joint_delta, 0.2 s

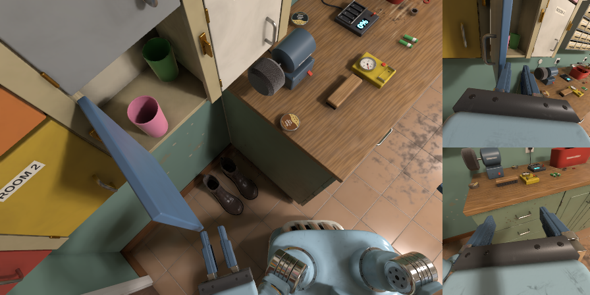R joints -14 -50 -11 128 17 39 128, 321 -259 947, 85 46 -26, 50 -86 9, 94. L joints -29 -42 19 78 118 -77 20, 163 390 1226, 96 29 0, 29 -96 0, 24. Torso joints 254. Camera 146 316 1781, 33 10 -94, 0 -99 -11

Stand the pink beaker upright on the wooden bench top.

R499500499500500500500500 L593530541570439533624500
